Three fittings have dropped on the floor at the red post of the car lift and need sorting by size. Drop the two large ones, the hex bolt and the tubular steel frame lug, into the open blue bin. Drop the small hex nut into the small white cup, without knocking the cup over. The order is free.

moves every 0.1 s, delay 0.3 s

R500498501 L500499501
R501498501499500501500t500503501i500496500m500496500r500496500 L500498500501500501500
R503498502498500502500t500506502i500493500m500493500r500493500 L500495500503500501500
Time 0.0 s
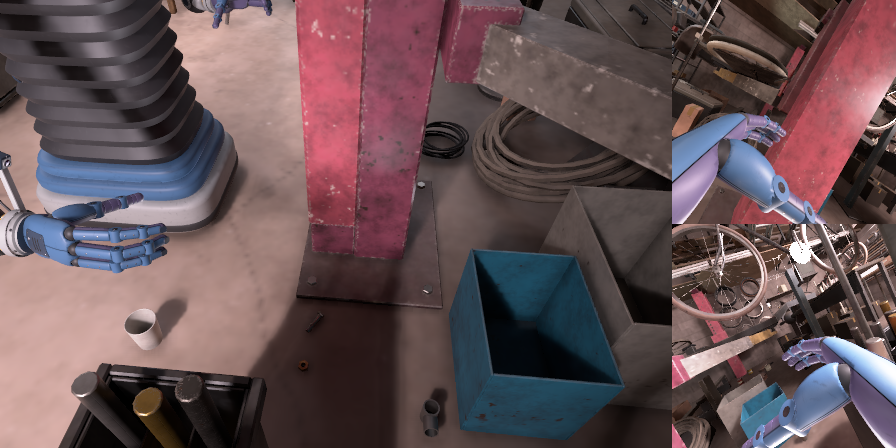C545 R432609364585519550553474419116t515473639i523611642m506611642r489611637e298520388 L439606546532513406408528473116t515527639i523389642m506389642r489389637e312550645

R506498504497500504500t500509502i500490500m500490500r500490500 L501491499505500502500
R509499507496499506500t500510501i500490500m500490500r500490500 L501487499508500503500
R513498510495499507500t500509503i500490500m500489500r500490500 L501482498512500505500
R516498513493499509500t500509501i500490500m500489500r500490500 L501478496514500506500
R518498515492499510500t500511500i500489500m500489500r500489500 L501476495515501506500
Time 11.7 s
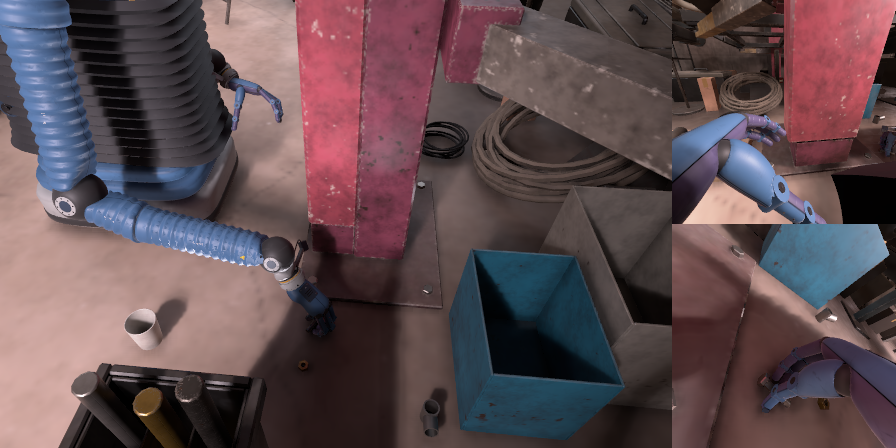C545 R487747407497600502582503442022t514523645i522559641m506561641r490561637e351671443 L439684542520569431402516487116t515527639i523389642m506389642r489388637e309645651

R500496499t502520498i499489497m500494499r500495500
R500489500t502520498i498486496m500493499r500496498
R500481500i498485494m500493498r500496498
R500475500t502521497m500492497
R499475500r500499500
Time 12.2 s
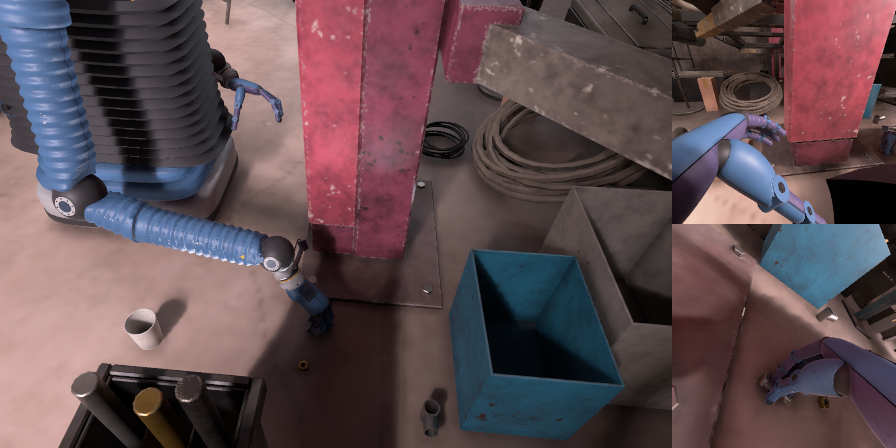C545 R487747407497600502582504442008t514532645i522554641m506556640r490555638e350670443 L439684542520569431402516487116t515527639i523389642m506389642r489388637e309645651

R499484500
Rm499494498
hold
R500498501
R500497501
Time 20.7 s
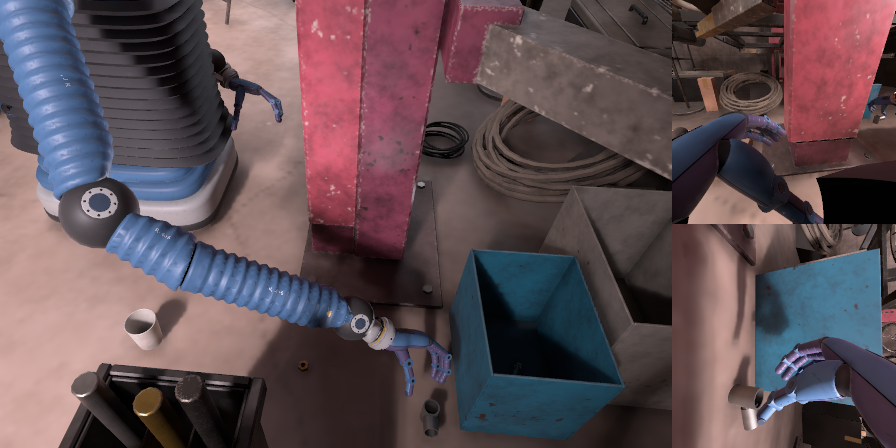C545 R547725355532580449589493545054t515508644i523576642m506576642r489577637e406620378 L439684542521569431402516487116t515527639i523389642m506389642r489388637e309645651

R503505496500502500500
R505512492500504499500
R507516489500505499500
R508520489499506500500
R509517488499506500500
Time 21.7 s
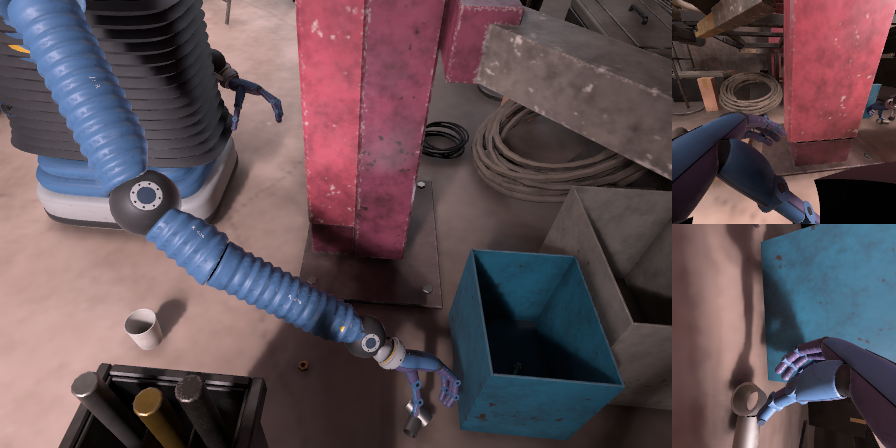C545 R551738347526580445594493534054t514507644i523576642m506576642r489577637e418627391 L439684542520569431402516487116t515527639i523389642m506389642r489388637e309645651

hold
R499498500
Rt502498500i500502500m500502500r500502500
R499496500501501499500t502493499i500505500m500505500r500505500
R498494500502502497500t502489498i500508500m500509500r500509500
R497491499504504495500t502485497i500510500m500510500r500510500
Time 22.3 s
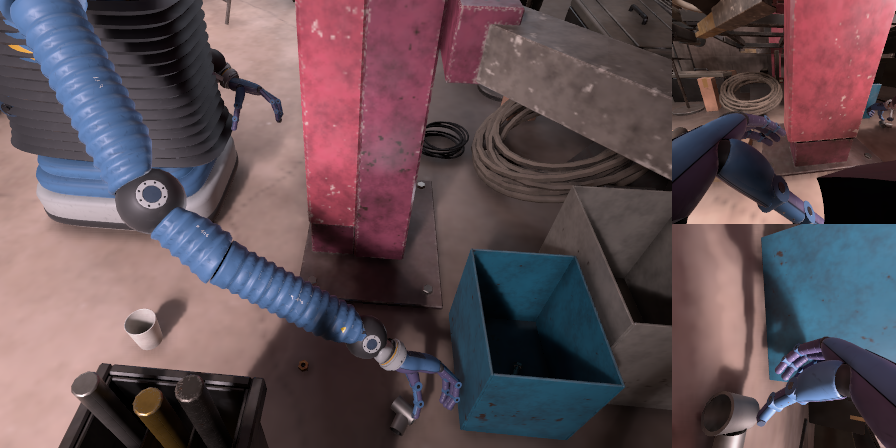C545 R552738347526580445594493533055t514506644i523576642m506576642r489577637e419628393 L439684542521569431402516487116t515527639i523389642m506389642r489388637e309645651

R497487499507506493500t501486497i500509500m500508500r500508500
R495483497509508492500t500494499
R493481497510509491500t499501500r500502500
R492481496510510491500t499504501
R492482496511510491500
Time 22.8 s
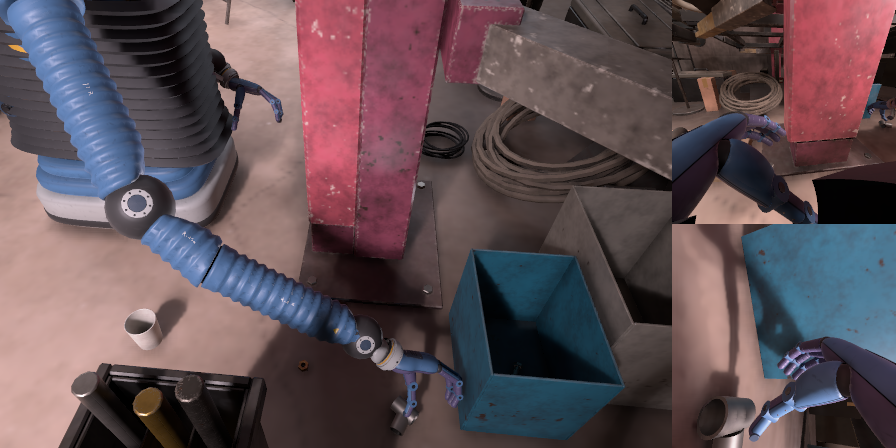C545 R551735347528582450595483525085t516489640i523589642m506589642r489589637e414631393 L439684542520569431402516487116t515527639i523389642m506389642r489388637e309645651

R491483495512510491500
R490484495512510492500
R489485496513510493500
R489486496513510493500
R488487495513510493500
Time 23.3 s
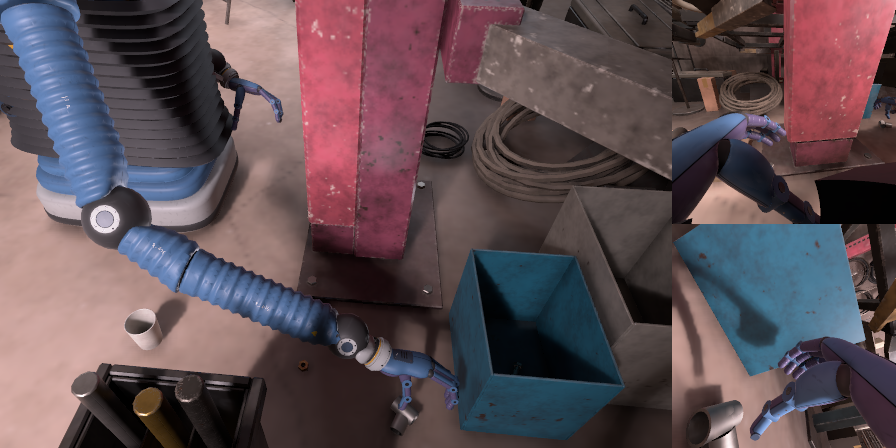C545 R546727345533587463593465501083t515492641i523590642m506589642r489590637e401638393 L439684542520569431402516487116t515527639i523389642m506389642r489388637e309645651

R488488495513510494500
R488489494514510495500
R489490495514509496500
R489493495514509496500
R489494495515509496500
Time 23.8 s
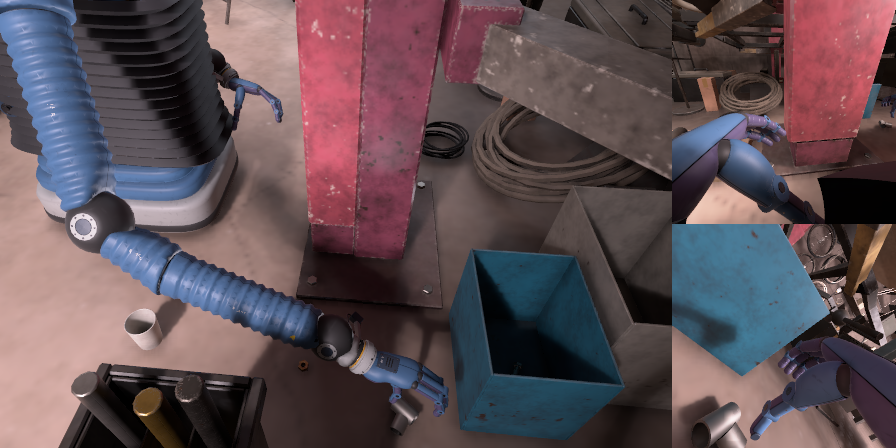C545 R541721343538590479586457474083t515492641i523590642m506589642r489590637e390643395 L439684542520569431402516487116t515527639i523389642m506389642r489388637e309645651

R489497496515509497500e493499496
R491496495515509498500e495497495
R492499496515508499500e498497496
R492502497516508500500e501496496
R494505497516507501500e505494495
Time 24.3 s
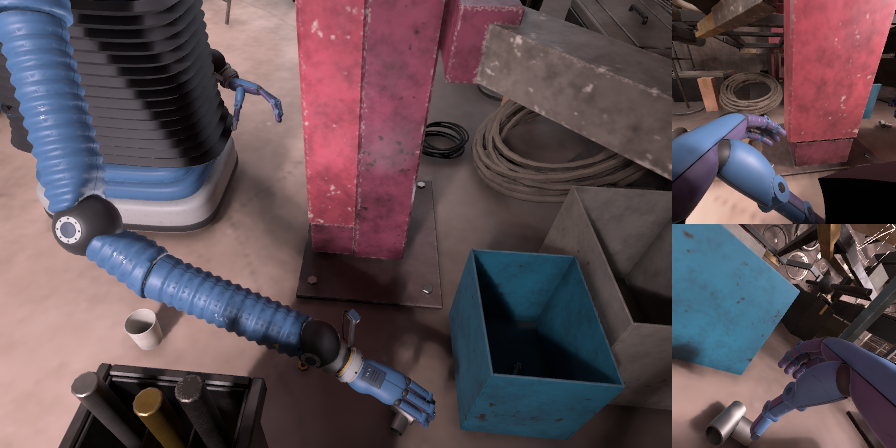C545 R535719342542591498577463448083t515492641i523590642m506589642r489590637e384644394 L439684542520569431402516487116t515527639i523389642m506389642r489388637e309645651

R496508497516507501500e509492494
R498512497516506503500e515491494
R500513497515505504500e520491496
R502512498513504504500
R502511499511503504500
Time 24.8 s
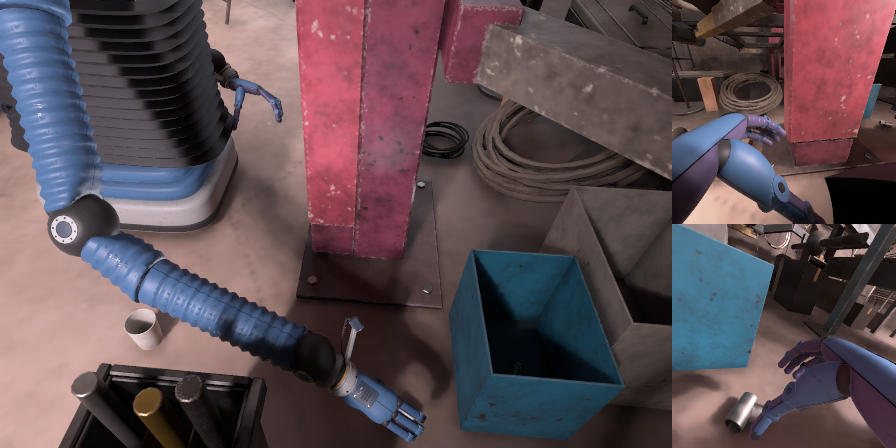C545 R532723341542588520568483429083t515492641i523590642m506589642r489590637e385642392 L439684542520569431402516487116t515527639i523389642m506389642r489388637e309645651

R502508500507502503500
R501504500504502502500
R501500500502501501500
R500499500
hold
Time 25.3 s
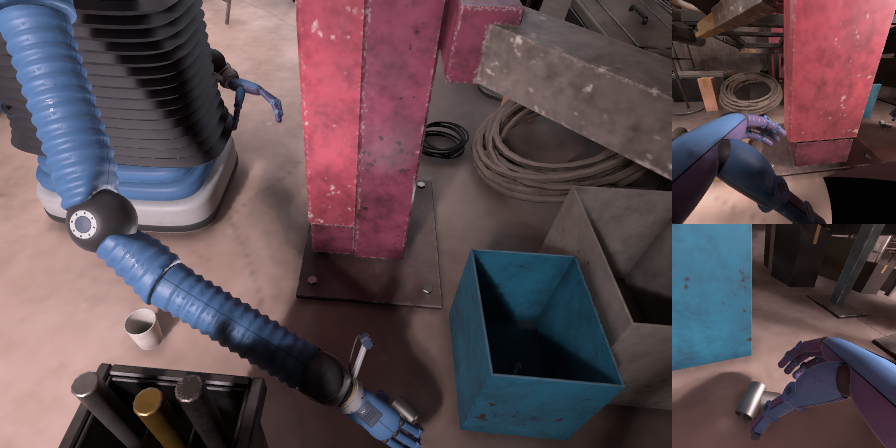C545 R533730341538585535564503424083t515492641i523590642m506589642r489590637e395638391 L439684542520569431402516487116t515527639i523389642m506389642r489388637e309645651

hold
hold
hold
R502500502
R504505504
R506512507
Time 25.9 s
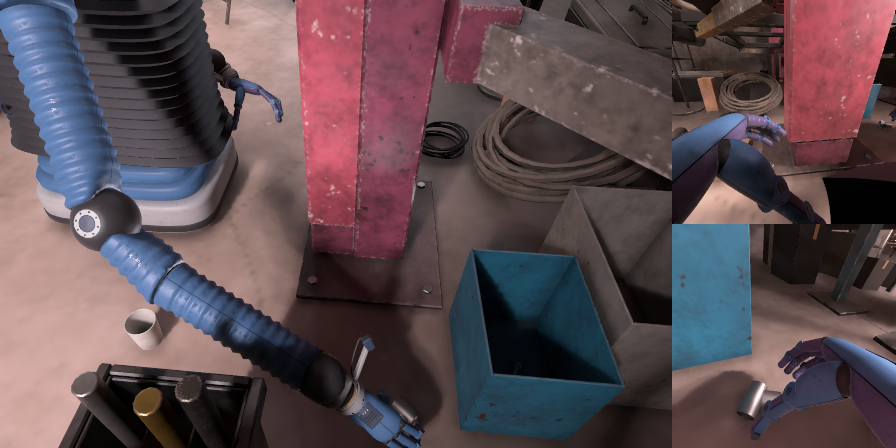C545 R533730341538585536564504423083t515492641i523590642m506589642r489590637e396638391 L439684542521569431402516487116t515527639i523389642m506389642r489388637e309645651

R508518510500500501500
R510520511
R510518510
R507513508
R505507505
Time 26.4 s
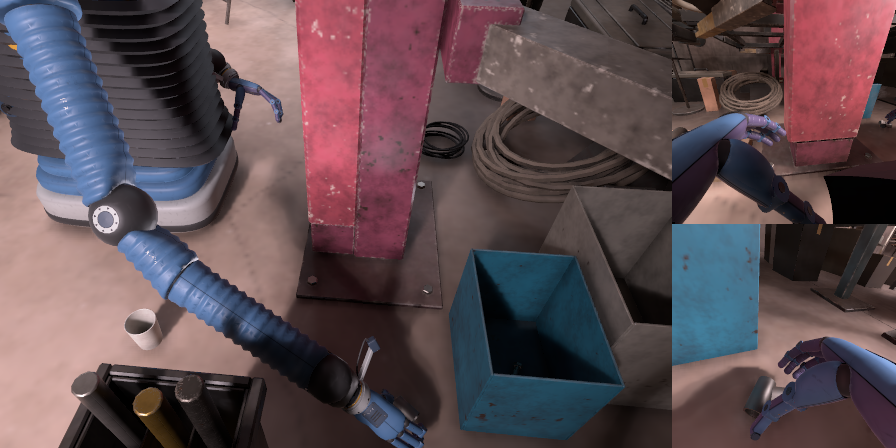C545 R536738344537585536564505423083t515492641i523590642m506589642r489590637e403639395 L439684542520569431402516487116t515527639i523389642m506389642r489388637e309645651

R502502502
hold
R500497501
hold
hold
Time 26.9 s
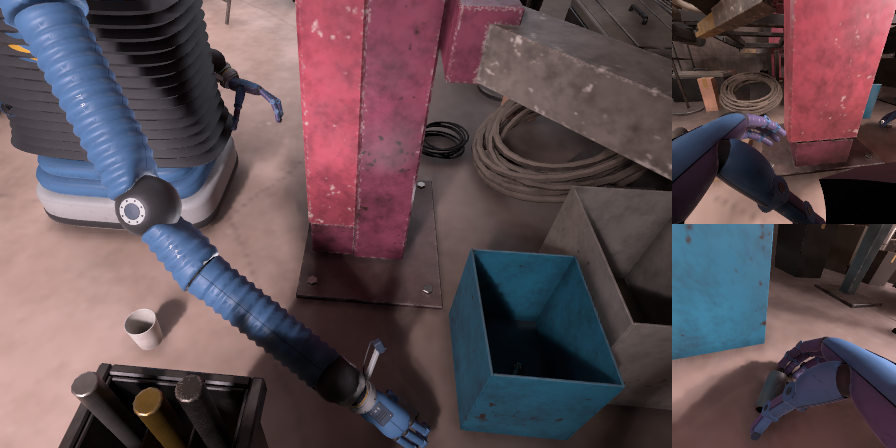C545 R539744347537585536564505423083t515492641i523590642m506589642r489590637e413638401 L439684542521569431402516487116t515527639i523389642m506389642r489388637e309645651

hold
Rt500503500i500496500m500497500r500496500
Rt500505501i500494500m500495500r500495500
R499497501t500505501r500495500
Rt499499499i500495500m500495500r500495500
Rt499498499i500495500m500495500r500495500
Ri500495500m500495500r500495500
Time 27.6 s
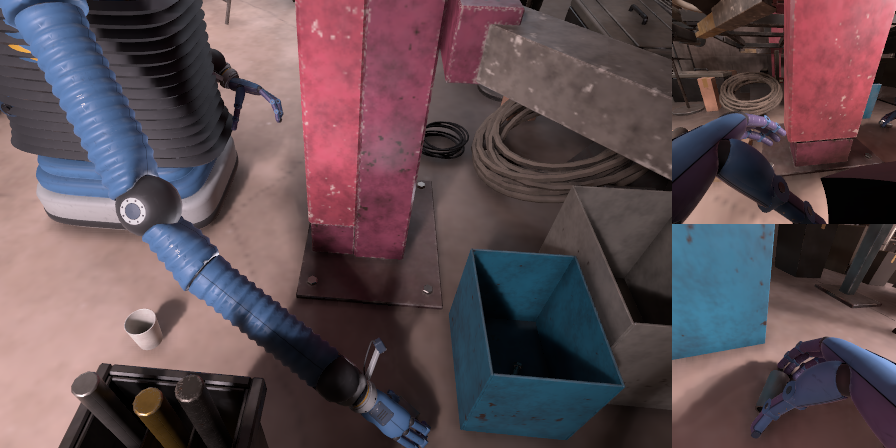C545 R539744347537585536564505423077t515495642i523587642m506587642r489587637e413638401 L439684542521569431402516487116t515527639i523389642m506389642r489388637e309645651

Ri500495500m500495500r500495500
Ri500495500m500495500r500495500
Ri500495500m500495500r500495500
Ri500495500m500495500r500495500
Ri500495500m500501500r500495500
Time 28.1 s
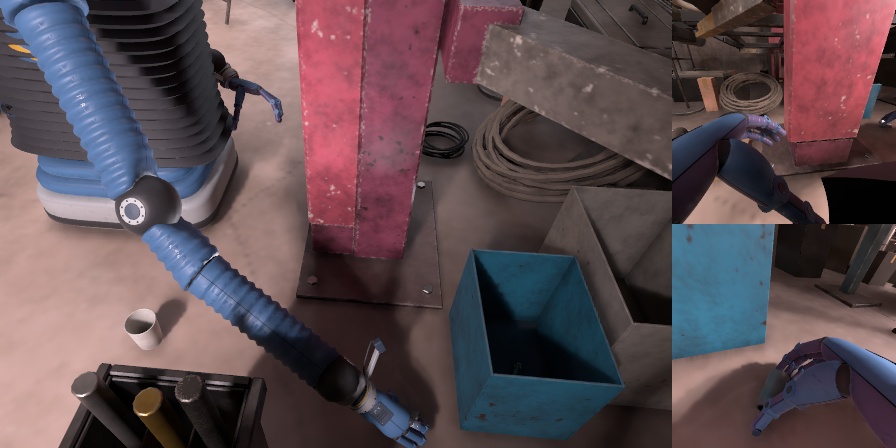C545 R539744347537585536564505423068t515496642i523579642m506579642r489579637e413639401 L439684542520569431402516487116t515527639i523389642m506389642r489388637e309645651

Rt500502500i499500500m499500500r501500500
Rt500512503i499496499m500497499r500499500
Rt500522504i499490497m500493498r500498499
Rt500528505i499486497m500491498r500496499
Rt500526504i499486497
Rt500526503i499484496m500490497r500495499
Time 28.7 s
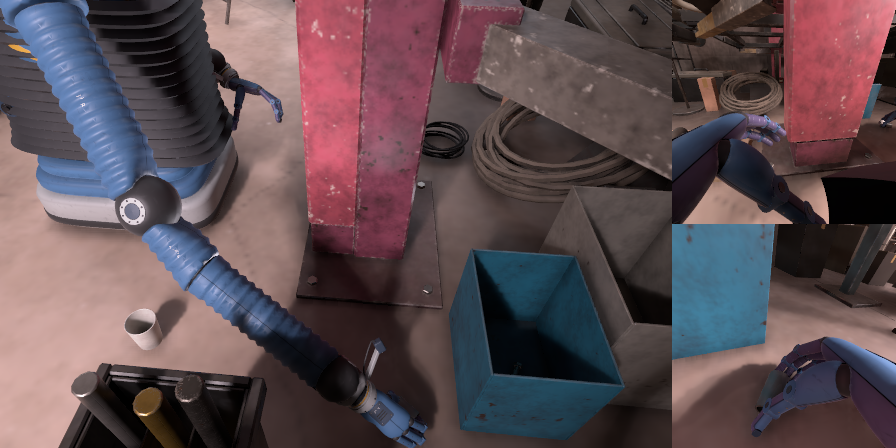C545 R539744347537585536564505423063t515497642i523574642m506576642r490575638e413639401 L439684542520569431402516487116t515527639i523389642m506389642r489388637e309645651

R500497500
R500496500
R500494501m499490498
R500488501
R500480500
R498475500
R499473501
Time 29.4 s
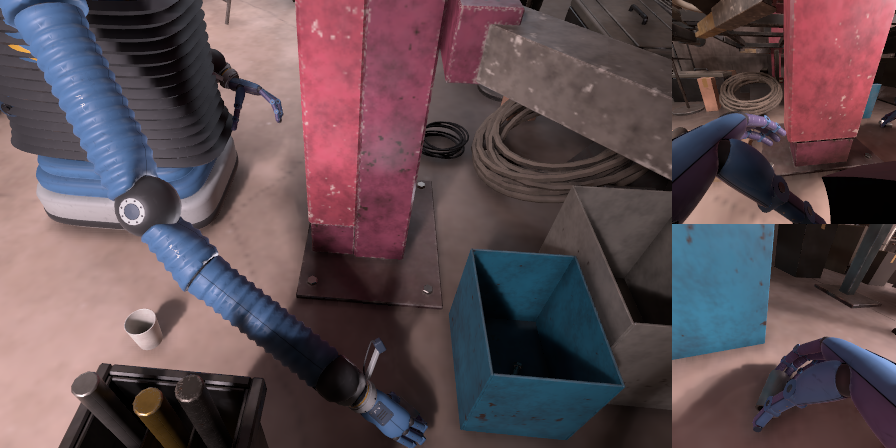C545 R539744347537586536564505423060t515500643i523573642m506575642r489574637e412639401 L439684542520569431402516487116t515527639i523389642m506389642r489388637e309645651

R499478501
R500487500
hold
hold
hold
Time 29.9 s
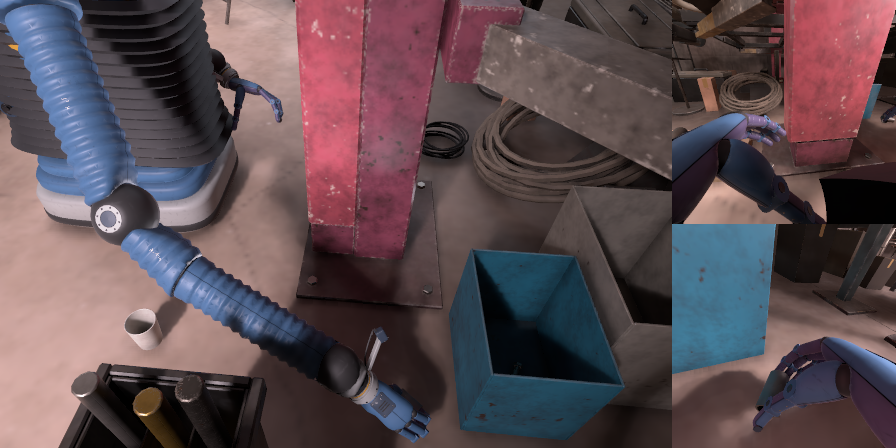C545 R539733347537586536564504423059t515500643i523573642m506575643r489574638e403639396 L439684542521569431402516487116t515527639i523389642m506389642r489388637e309645651

R499491500
R499485501t500524503m500490497
R499475501499500499500e487497490
R499466501498500499500
R499456502
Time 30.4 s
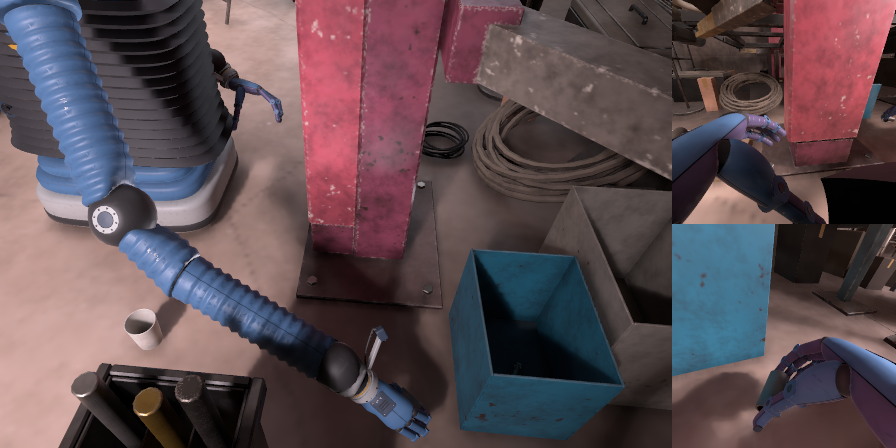C545 R539732347537585536564505423059t515500643i523573642m506575643r489574638e402639395 L439684542520569431402516487116t515527639i523389642m506389642r489388637e309645651

R501451505499500500500
R503447505498500499500
R506447507498501499500
R508448509498501499500
R511448511498501499500
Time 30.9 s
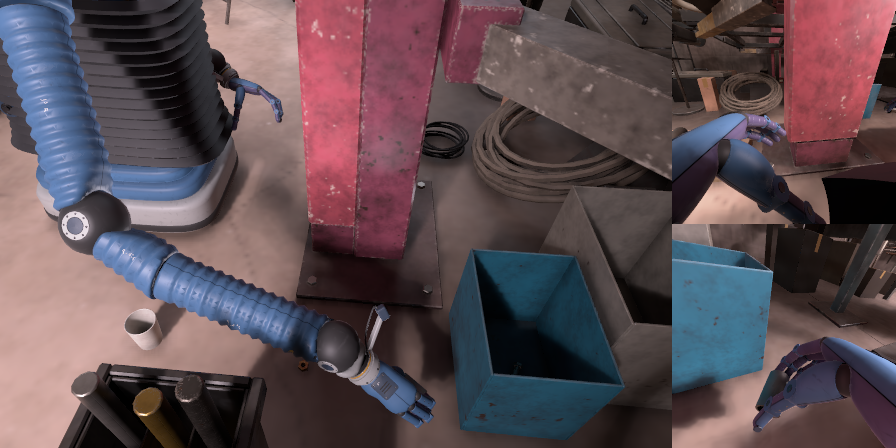C545 R539713348538586534564502423059t515500643i523573642m506575642r489574638e392637388 L439684542521569431402516487116t515527639i523389642m506389642r489388637e309645651

R513450512498501500500
R516451513498502500500
R520452514498502499500e515495499
R523455516499502499500e520495501
R527459518499503499500e526497507
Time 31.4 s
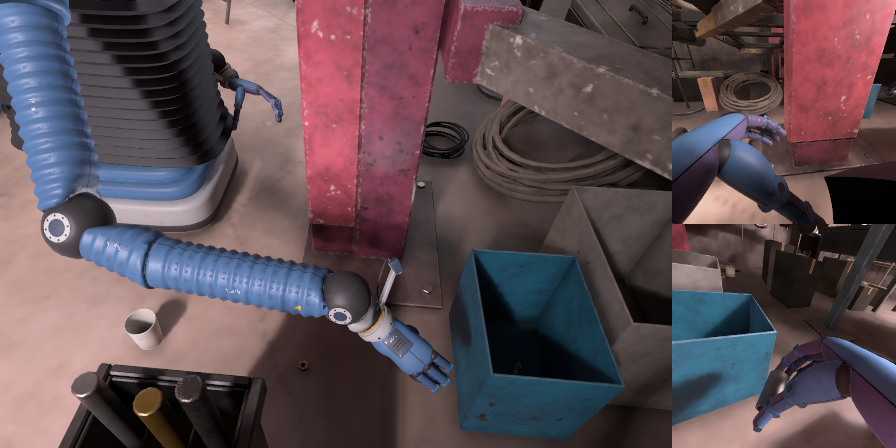C545 R544687353540587529562498421059t515500643i523573642m506575642r489574638e389635385 L439684542520569431402516487116t515527639i523389642m506389642r489388637e309645651

R531462520498503499500e531498512
R535469521498504499500e536499516
R538477520499505499500
R541488520499505498500
R542497518499505498500
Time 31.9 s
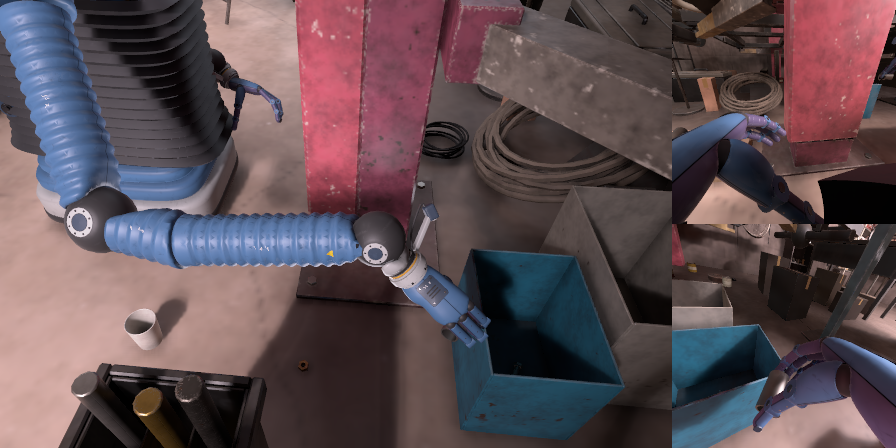C545 R558664361543587524558495418059t515500643i523573642m506575642r489574638e400633387 L439684542521569431402516487116t515527639i523389642m506389642r489388637e309645651

R541510516500505498500t500523503i498485497
R539519513500506498500
R536528509500506498500
R533534506500505498500e535493528
R528539503501505498500e534490526
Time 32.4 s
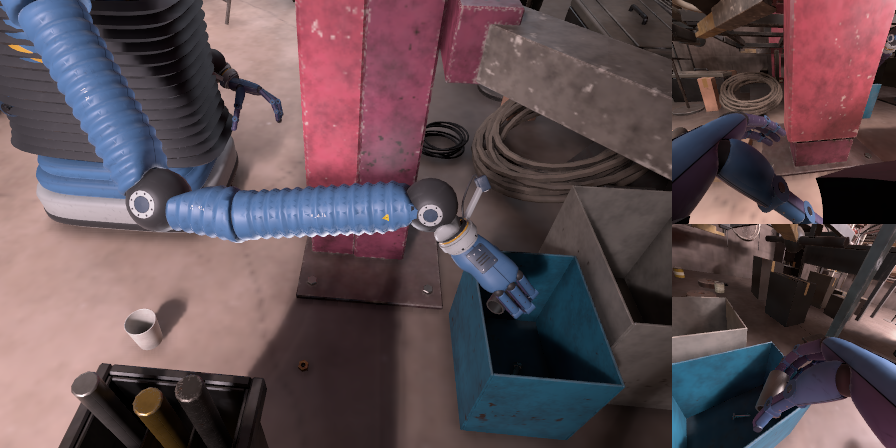C545 R580661371547586520550493413059t515500643i523573642m506575642r489574638e422632401 L439684542521569431402516487116t515527639i523389642m506389642r489388637e309645651

R524540501501505498500e533488526
R519536500501504498500e531486523
R514530499500503498500e529484520
R509521499500503499500e523485515
R505513499
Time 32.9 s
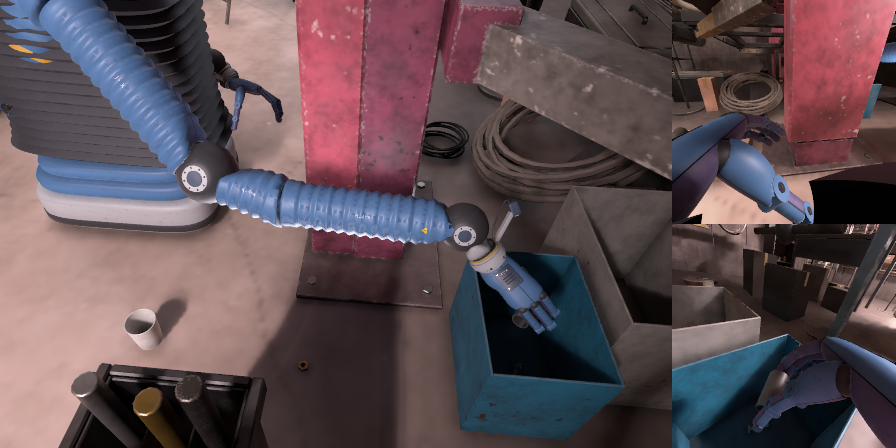C545 R598681374551584517541494409059t515500643i523573643m506575642r489574637e441628415 L439684542521569431402516487116t515527639i523389642m506389642r489388637e309645651

R501506500
hold
hold
hold
R499498500t500520503m500495499r500496499
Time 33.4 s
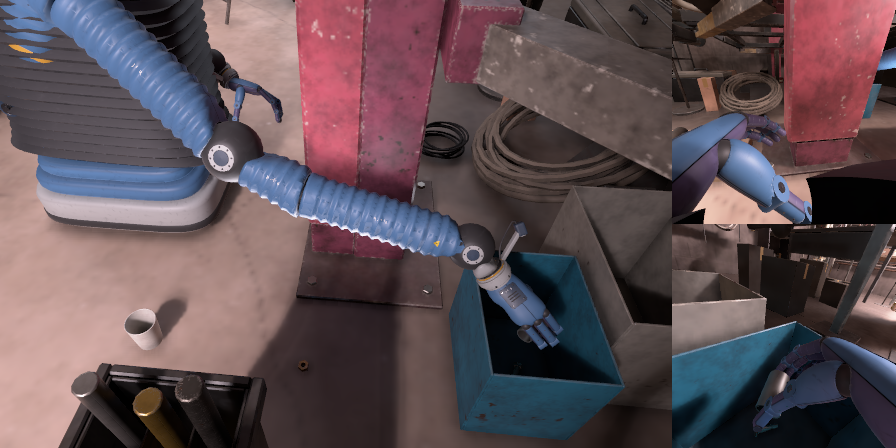C545 R603692373553583516538494408059t515500643i523573643m506575642r489574637e451622421 L439684542520569431402516487116t515527639i523389642m506389642r489388637e309645651

Rt500516503i499492499r500495499
Rt499497501i499509502m499472482r500480491
Rt500488500i498525502m499463463r501463471
Rt499474494i495533500m501461446r501461450
Rt500489498i494527497m501476457r503474449
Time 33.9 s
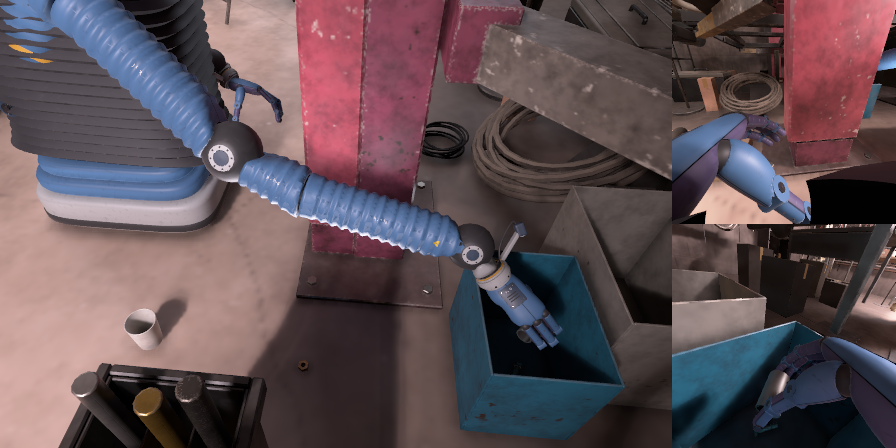C545 R603692373553583516538494408060t515500644i522574643m506575643r489574637e451622422 L439684542520569431402516487116t515527639i523389642m506389642r489388637e309645651

Ri495514497r501493468
Rt500497499m501499492
Rm501500493r501501493
hold
hold
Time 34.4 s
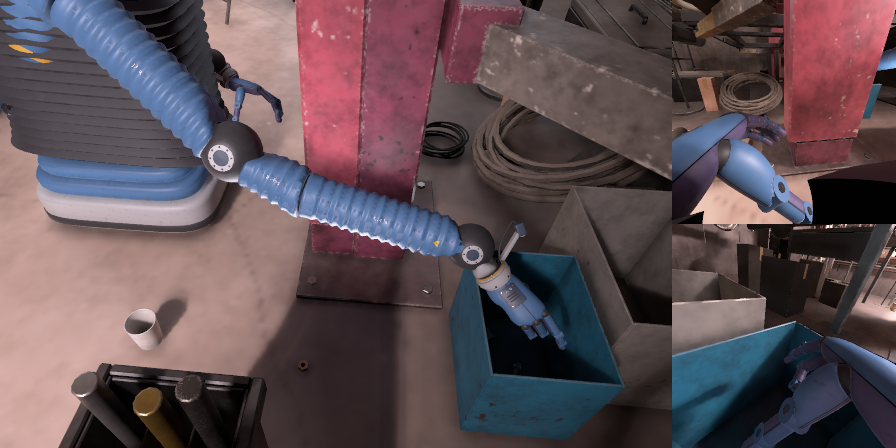C545 R603692373553584516538494408083t516474639i515610642m506534587r491530576e451622421 L439684542520569431402516487116t515527639i523389642m506389642r489388637e309645651

Rr500500499
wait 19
R498492500t500506502i500499500
R496485500t500510502i500495500
R492477499501500502500t500512502i500492500
R488471499502501503500t500509503i500490500
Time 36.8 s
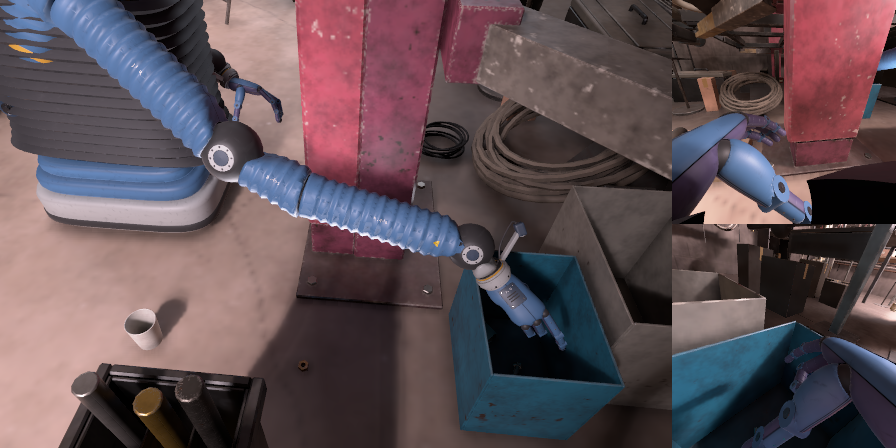C545 R603692373553583516538494408084t515473639i515611642m507534580r492531571e451622421 L439684542520569431402516487116t515527639i523389642m506389642r489388637e309645651

R480465498502501503500t500511500i500490500
R471466497502501503500t500510500i500490500
R463472498502501503500t500510500i500490500
R457480499501501503500t500506500i500489500e460519480
R453489500502501502500i500489500e455520481
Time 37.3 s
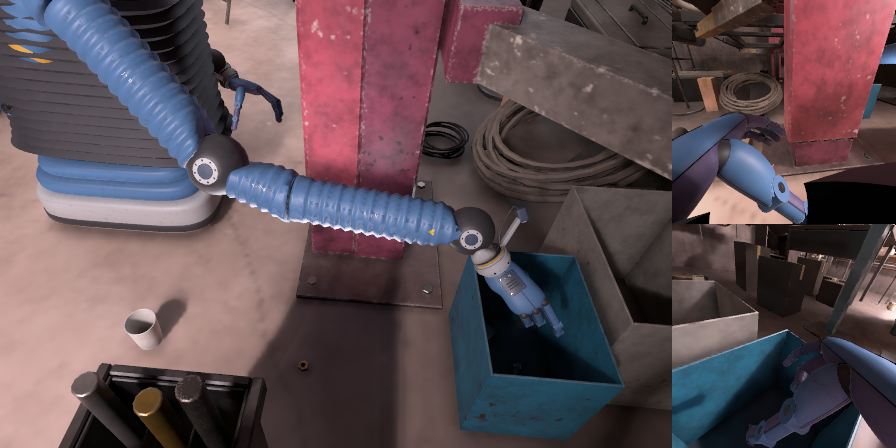C545 R597680372550585517537497407063t515489643i515599642m507534580r492531571e442627416 L439684542520569431402516487116t515527639i523389642m506389642r489388637e309645651

R451496500502501501500i500489500e453520484
R449503500501501501500i500489500e452520488
R449507500501502501500t500497502i500489500e452518490
R450512501t500490501i500490500e451517492
R450515501501501500500t500495501i500498500r500500499e451516494
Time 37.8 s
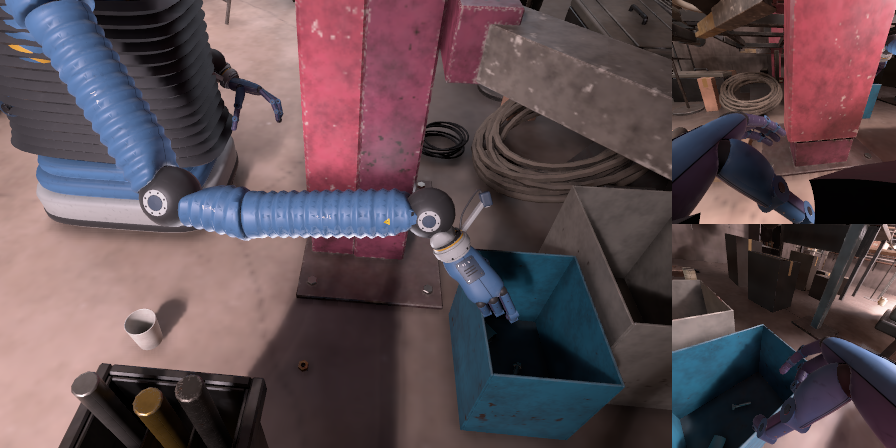C545 R574672372547586518534501406044t515499642i515581642m507534580r492531571e419639406 L439684542520569431402516487116t515527639i523389642m506389642r489388637e309645651

R451517501501502500500t500511500i501491498m500500497r500501497e451514496
R452517501501502499500t500501497i500498500m500500501r499500500e452512497
R453519501501502499500t500501497m500500501r500500501
R453521501t500501498i499502501
R454521502501501500500t500508501
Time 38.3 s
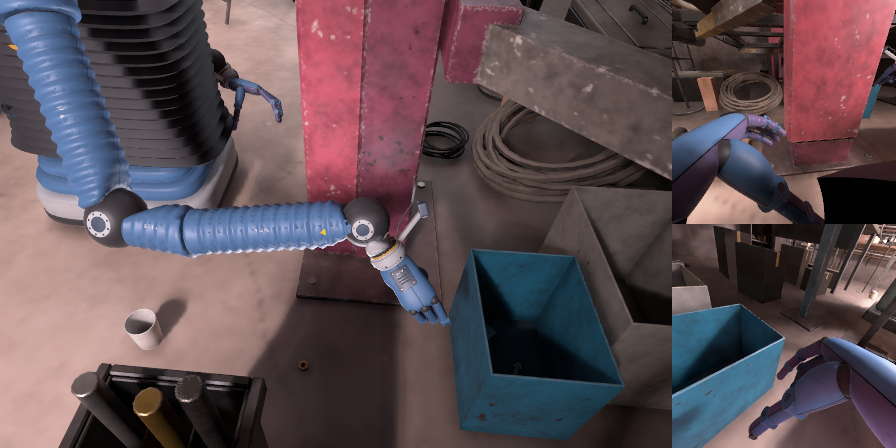C545 R547679372548586517531502405042t515494645i516569642m507534579r492531569e392648401 L439684542520569431402516487116t515527639i523389642m506389642r489388637e309645651

R454523502501502499500t500510502e455507504
R455524502500502499500t499511501e455506506
R455525501500502499500t499512501e457505508
R456526502500502499500t499508501i500499500e458504511
R457527502500502499500t499502500i500495499m500499498r500500498e460504513
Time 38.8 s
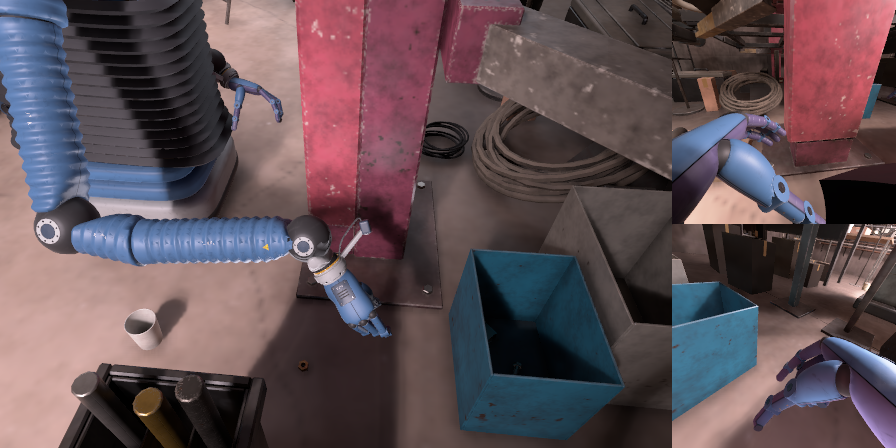C545 R521691373550585517528503404034t515502643i515567642m507535580r492531570e366653402 L439684542520569431402516487116t515527639i523389642m506389642r489388637e309645651

R458528502501502499500t499501500i500500501m500498500r499500500e462504515
R458529501501503499500t499505500i500501500r500500501e463504517
R459530502500503498500t499505500r500500501e465504519
R461532502500503498500t499505500i500501500
R464534502500503499500t499502500i500498499
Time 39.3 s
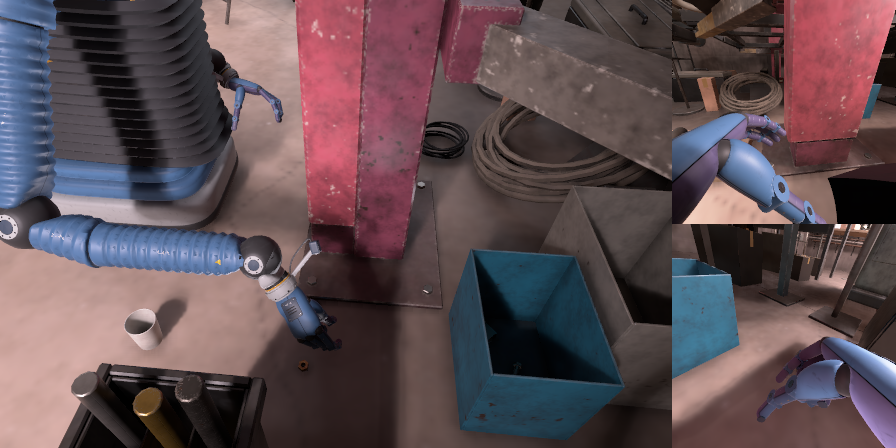C545 R498707373552584515524503403026t516510644i515565642m506536580r491531569e343655408 L439684542520569431402516487116t515527639i523389642m506389642r489388637e309645651

R467534502500503499500t499503500i501496499m500499497r500500497
R473531502501503498500t499500500i500500501m500499501r500500501
R480527502501503498500t499504501i500498500m500499499r500500499e491506518
R488519501t499502500i500503501m500499501r500500502
R493511501500501500500i500502500
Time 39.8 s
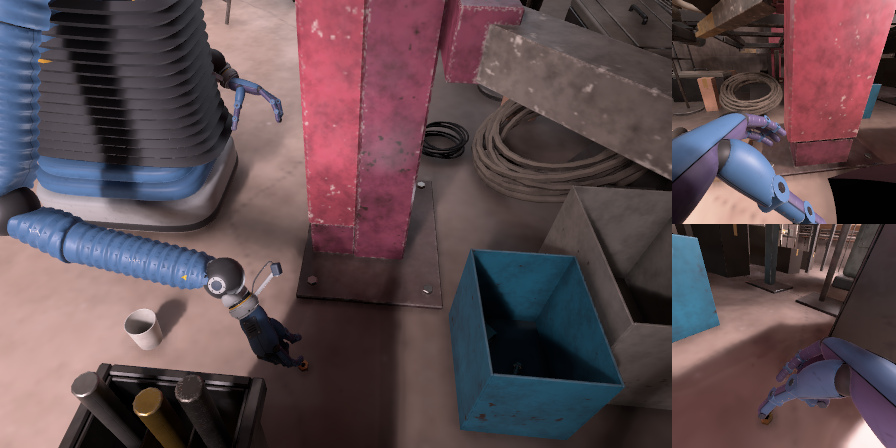C545 R477725374555583513519503402022t516513644i515565641m506536580r491532570e326658420 L439684542520569431402516487116t515527639i523389642m506389642r489388637e309645651

R497504500500501500500r500500501
hold
R500498500
hold
hold
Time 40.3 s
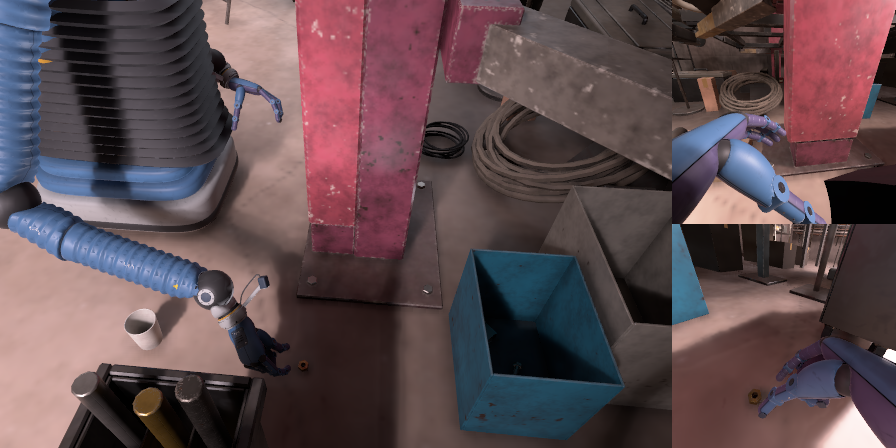C545 R471735374556582512516504401022t516514644i515567642m506536580r491531571e324660426 L439684542520569431402516487116t515527639i523389642m506389642r489388637e309645651

hold
hold
R501498500
hold
R501498500
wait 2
R502501501
R506505501500498500500
R511511501500496500500
